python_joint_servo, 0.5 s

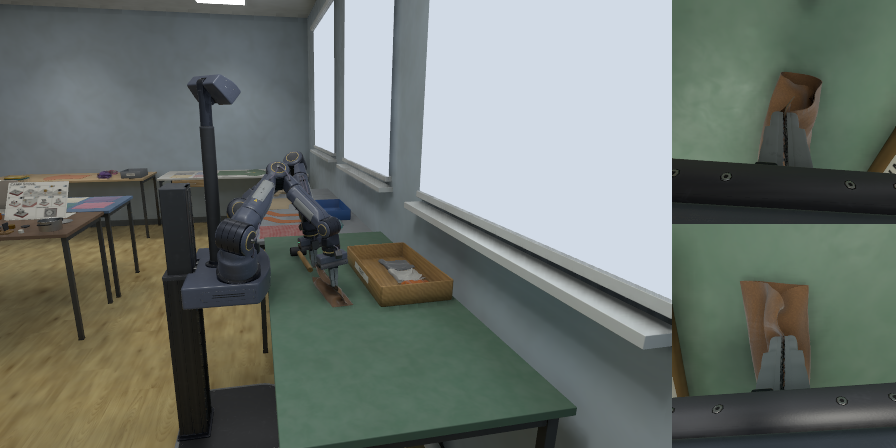R joints -60 76 -78 118 -105 -55 24, 416 -156 81, 9 2 -100, -97 -22 -9, 2. L joints 6 50 42 120 -73 56 11, 368 51 90, 10 2 -100, 97 23 10, 2. Torso joints 596. Base. Camera 144 -1588 688, 19 95 -25, 98 -19 0
right.servo_j([-1.053, 1.327, -1.368, 2.057, -1.833, -0.964, 0.427])
right.gripper.move(0.002)
left.servo_j([0.099, 0.877, 0.728, 2.098, -1.276, 0.977, 0.199])
left.gripper.move(0.002)
torso.move(0.596)
base.move(0.000, 0.000, 0.000)

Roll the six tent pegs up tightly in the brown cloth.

right.servo_j([-1.044, 1.323, -1.397, 1.973, -1.893, -1.011, 0.504])
right.gripper.move(0.000)
left.servo_j([0.139, 0.850, 0.769, 2.019, -1.205, 1.031, 0.072])
left.gripper.move(0.000)
